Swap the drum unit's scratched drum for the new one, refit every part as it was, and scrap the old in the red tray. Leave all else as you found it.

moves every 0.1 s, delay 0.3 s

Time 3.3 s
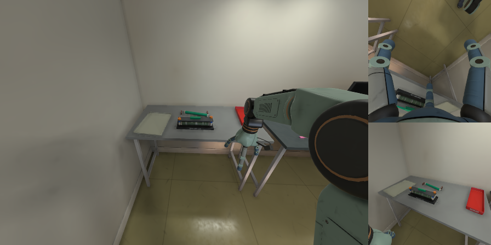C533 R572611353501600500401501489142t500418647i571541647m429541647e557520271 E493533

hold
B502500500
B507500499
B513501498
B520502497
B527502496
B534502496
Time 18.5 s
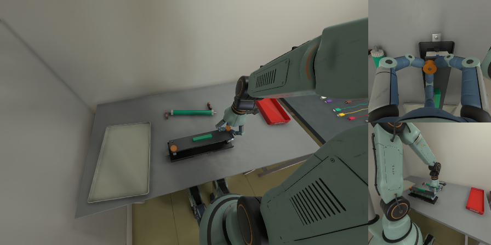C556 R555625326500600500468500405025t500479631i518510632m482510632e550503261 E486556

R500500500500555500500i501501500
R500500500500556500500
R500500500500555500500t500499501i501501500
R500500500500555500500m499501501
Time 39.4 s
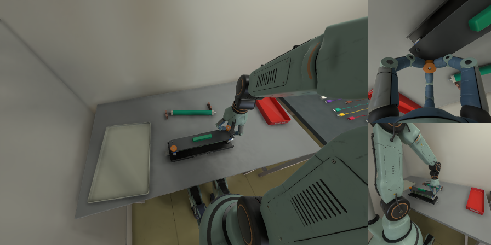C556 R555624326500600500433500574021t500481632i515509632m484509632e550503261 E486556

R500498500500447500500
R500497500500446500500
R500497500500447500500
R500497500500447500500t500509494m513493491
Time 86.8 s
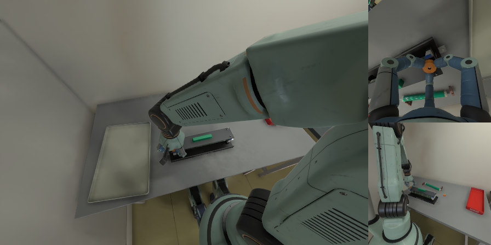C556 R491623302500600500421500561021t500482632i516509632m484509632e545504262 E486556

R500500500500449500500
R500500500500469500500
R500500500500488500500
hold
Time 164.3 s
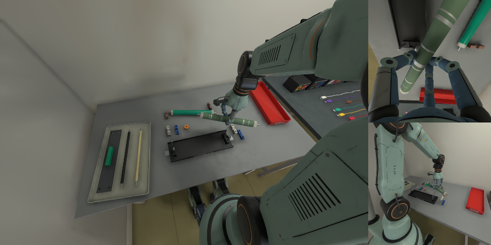C556 R558613339499600499526501596019t500462649i507502646m494503646e550504264 E486556

R545504528500519499500
R545504528500519499500
R545504528501519499500
R545504528501518499500
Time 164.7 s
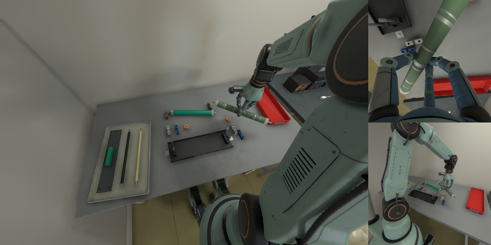C556 R577614350499600499552501585019t500462649i507502646m494502646e554508276 E486556

R545505527500518500500
R545506527500519500500
R544506527501518499500
R543507527501518499500
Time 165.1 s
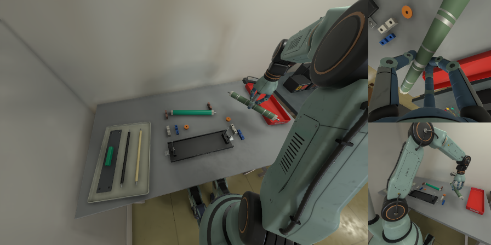C556 R597616362500600500574501567019t500462649i507502646m494502646e563515289 E486556

R544508527500518499500
R544510527500518499500
R543512526501518500500
R541515525501518500500
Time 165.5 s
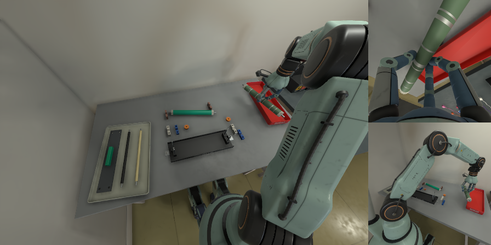C556 R617619374500600499590501544019t500462649i507502646m494502646e574526301 E486556

R532519521501516499500
R523523515501513499500
R511526508501507499500
R504528502
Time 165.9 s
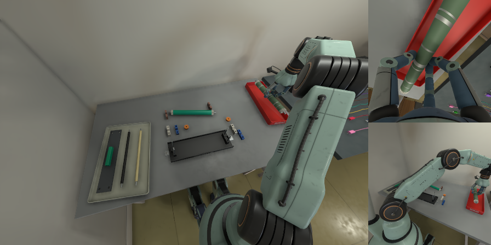C556 R635625384499600499598501518019t500462649i507502646m494502646e587544312 E486556

R500523501
R499515500
R499506500
R500501500
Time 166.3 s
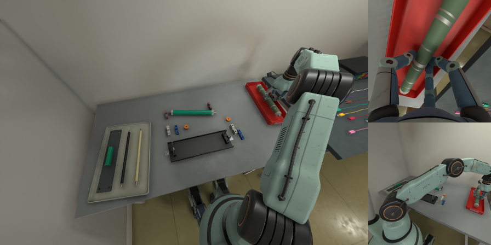C556 R640636387500600500600500509019t500462649i507502646m494502646e593555316 E486556

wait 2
Rt500488500i499500500m501500500
Rt500487500i499500500m501500500
Rt500486500i500501500m501500500
Rt500490499m500501500
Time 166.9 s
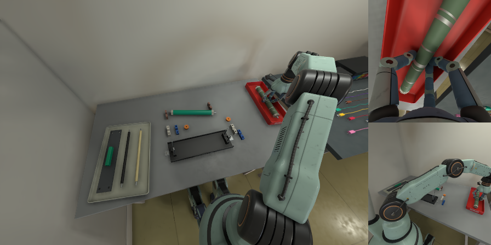C556 R640639387500600500600500509019t500461649i507502646m494502646e593556316 E486556

Rt500498498
Rt500502498i499501500m500501500
Rt500505498
Rt500504499
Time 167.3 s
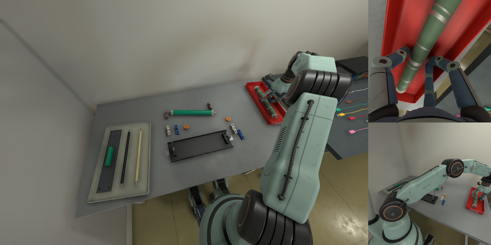C556 R640639387500600500600499509031t500446649i507503646m493503647e593556316 E486556

hold
hold
hold
hold
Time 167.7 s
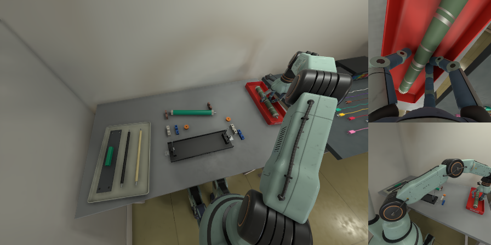C556 R640639387500600500600499509028t500450647i507504647m493504647e593556316 E486556

R502492500
R503483500
R500477500500498500500
R493475499500496500500
R479478497500492500500
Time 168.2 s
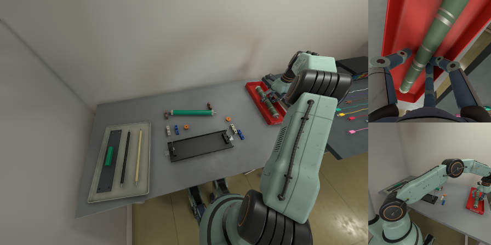C556 R640638387500600500600500509028t500451647i507504647m493504647e593556316 E486556

R463482494499488500500
R453487492499485500500
R450491491500484500500
R448493491500483501500
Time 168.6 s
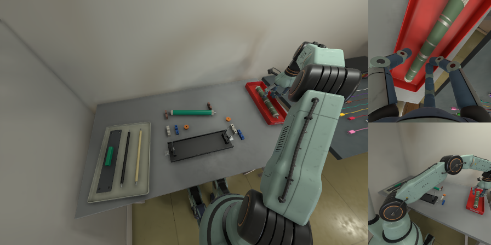C556 R636628387500600501599499515028t500451647i507504647m493504647e590549314 E486556

R446494491500483501500
R447496491500484500500
R447498491499484500500
R447498491499484501500
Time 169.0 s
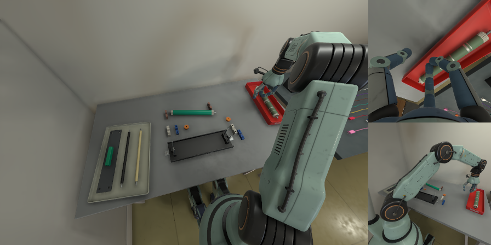C556 R614623384500600500592499539028t500451647i507504647m493504647e577535309 E486556

R448499491500484501500
R448499491500484501500
R447500491499483500500
R448501492499484500500
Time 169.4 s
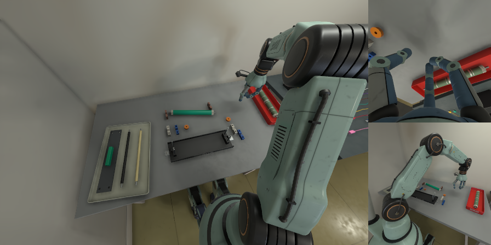C556 R591622380500600500580500561028t500451647i507504647m493504647e565526303 E486556

R447501492500484501500
R448501491500484501500
R446502491500483501500
R447503491500484501500
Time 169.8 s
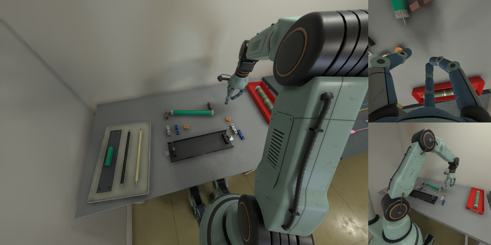C556 R568622376501600500562500579028t500451647i507504647m493504647e555521299 E486556

R448503492500484501500
R448504491500483500500
R447505491500483500500
R448506491500484501500
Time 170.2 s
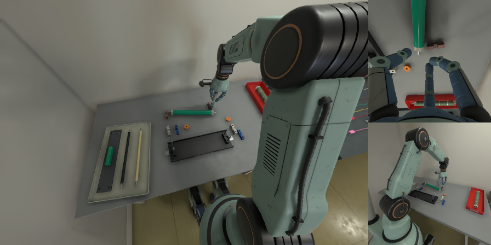C556 R544623373500600500541500591028t500451647i507504647m493504647e547519296 E486556

R451508492499485501500
R462510494500488501500
R474511496500491501500
R487507498500495501500
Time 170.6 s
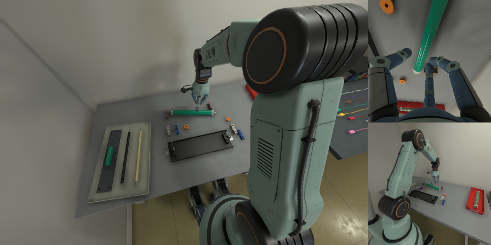C556 R521625369501600500516500599028t500451647i507504647m493504647e540520295 E486556

hold
R500500500500500500500
hold
hold
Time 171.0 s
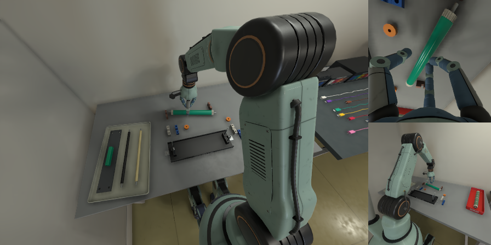C556 R509629367500600500502500600028t500451647i507504647m493504647e535522297 E486556

R508504504
R516508508500499500500
R518510510
R514510508
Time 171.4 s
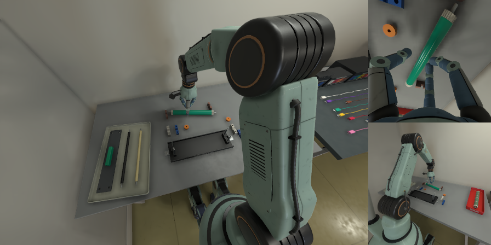C556 R509629368500600500502500600028t500451647i507504647m493504647e535522297 E486556

R507515504
R502519501
R500517498
R500509497
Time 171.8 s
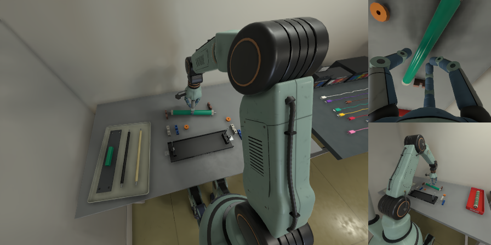C556 R516634371500600500501500600028t500451647i507504647m493504647e537524300 E486556

R500504497
hold
hold
hold
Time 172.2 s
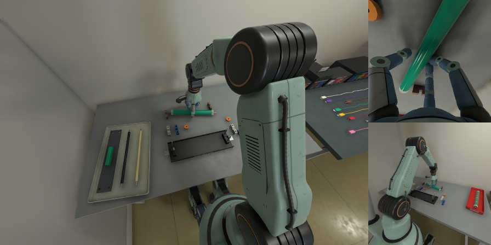C556 R516640370500600500501500600028t500451647i507504647m493504647e536526302 E486556

Rt500511501i498499499m502499499
Rt500509501
Rt500509501
Rt500510500
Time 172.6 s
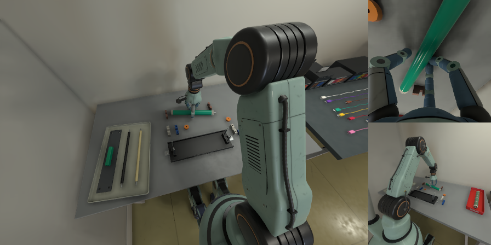C556 R516640370500600500501500600028t500451647i507504647m493504647e536526302 E486556

Rt500510500
Rt500510499m502499498
Ri497498497m503498497
Ri496496497m504496497
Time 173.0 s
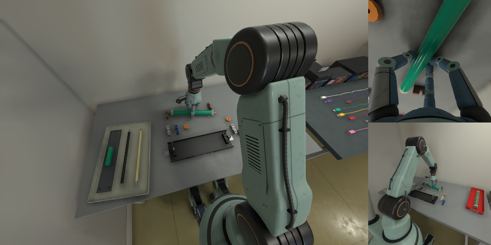C556 R516640370500600500501500600020t500462648i507504647m493504647e536526302 E486556

Ri496494496m506493496
Ri495492495m506492495
Ri494490495m506491495
Ri495491496m506491495
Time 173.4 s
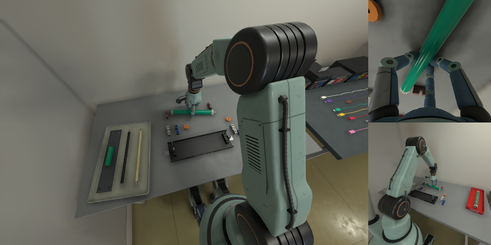C556 R516640370500600500501500600020t500464649i507505646m493506646e536526302 E486556

R500499500
R500494500
R500487500
R500476499500499500500
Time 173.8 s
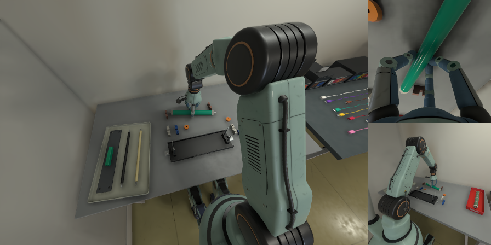C556 R516640370500600500501500600019t500461649i507502645m494502645e536526302 E486556

R500465497
R502461487500497500500
R504461475500495500500
R505467464500494500500
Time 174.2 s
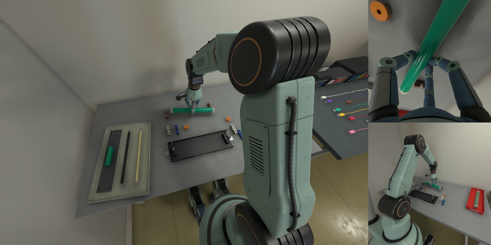C556 R516632370500600500500500600019t500461649i507502645m494502645e537524299 E486556

R506473458499494500500
R507477453499495500500
R507482451499495500500
R507487450499494500500
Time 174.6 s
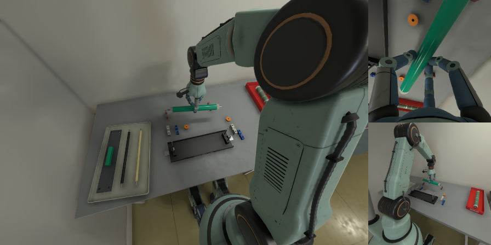C556 R517616358500600501493499600019t500461649i507502645m494502645e540514286 E486556

R507491449499494500500
R507498451499495500500
R506504454499495499500
R505513467499496499500
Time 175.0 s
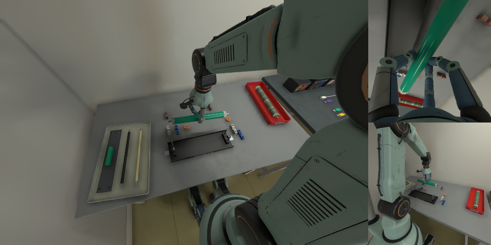C556 R520609336499600501485499599019t500461649i507502645m494502645e546505267 E486556

R502522481499497500500
R501534493
R500541499
R500537500
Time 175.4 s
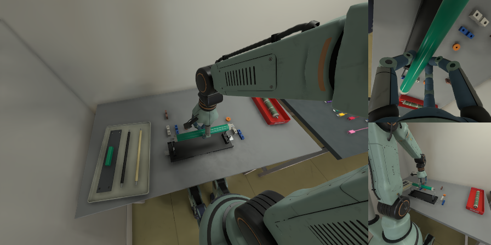C556 R522613320500600501478499598019t500461649i507502645m494502645e552502253 E486556

R500527500
R500514500
hold
hold
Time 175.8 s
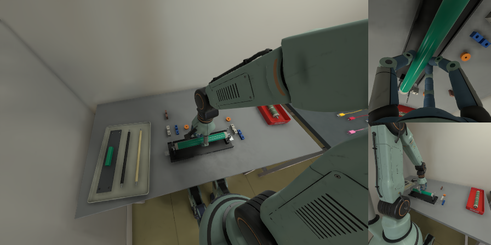C556 R522629318500600500477500597019t500461649i507502645m494502645e548504261 E486556

hold
R500500500
R501501500
R501502501
R500504501
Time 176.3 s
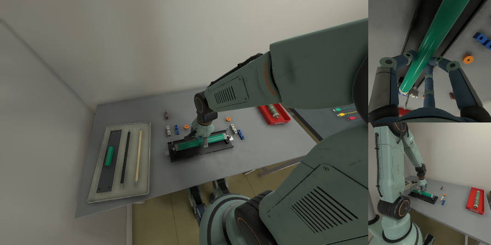C556 R522631318500600500477500597019t500461649i507502645m494502645e547504264 E486556

R500507501
R500508500
R500508500
R500506500
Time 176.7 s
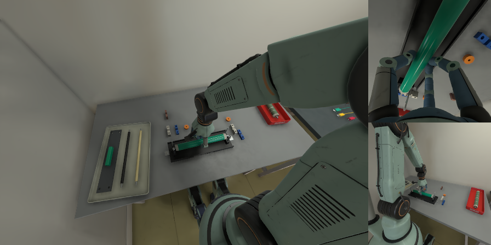C556 R522632318500600500477500597019t500461649i507502645m494502645e547505265 E486556

R500503500
hold
hold
Rt500488500i499500500m501500500
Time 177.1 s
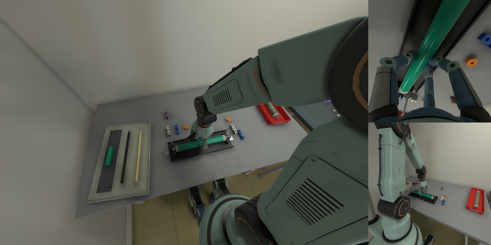C556 R522635318500600500477500597019t500461649i507502645m494502645e545505268 E486556

Rt500487500i500500501m501500500
Rt500486500i500501500
R500501499t500490498m500501500
Rt500498498i499501500
R500500500t500503498m500501500
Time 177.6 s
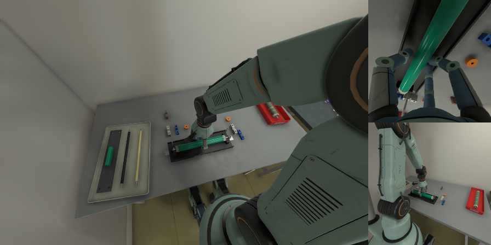C556 R522636319500600500477500597027t500451649i507502646m493502646e545506268 E486556

Rt500506499i500501500
Rm500501500
hold
hold
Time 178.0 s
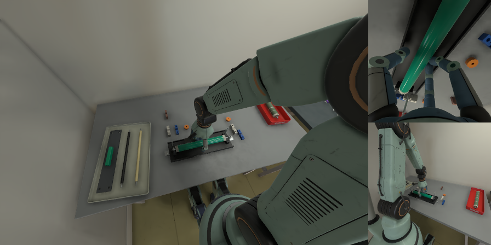C556 R522636318500600500477500597030t500448647i507503646m493503646e545506268 E486556

hold
R499492502
R500482504
R503470504
R508462505
